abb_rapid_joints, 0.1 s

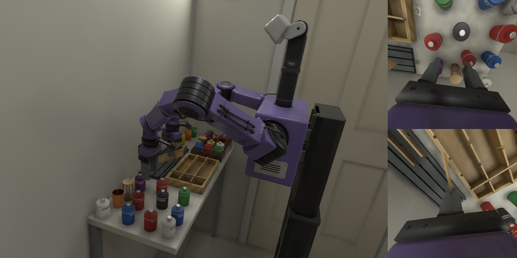R joints 97 19 74 87 -56 -91 29, 513 -26 98, 1 0 -100, -90 43 -1, 3. L joints 134 35 32 107 -42 -66 62, 488 219 123, 0 0 -100, 0 100 0, 57. Torso joints 727. Base. Camera 38 1038 677, 31 -88 -36, -93 -36 9
T_ROB_R: MoveAbsJ [96.6,18.9,74.2,86.8,-56.2,-91.4,29.0], vmax, fine, tool0;
T_ROB_R: g_MoveTo 2.7;
T_ROB_L: MoveAbsJ [133.7,35.2,31.6,107.3,-41.8,-65.9,62.3], vmax, fine, tool0;
T_ROB_L: g_MoveTo 57.0;
Set_torso [727.0];
Set_base [0.0,0.0,0.0];

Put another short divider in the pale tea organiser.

T_ROB_R: MoveAbsJ [98.3,20.4,72.7,91.7,-55.7,-90.0,42.6], vmax, fine, tool0;
T_ROB_R: g_MoveTo 0.0;
T_ROB_L: MoveAbsJ [133.8,35.2,31.6,107.3,-41.7,-66.0,62.3], vmax, fine, tool0;
Set_torso [726.0];
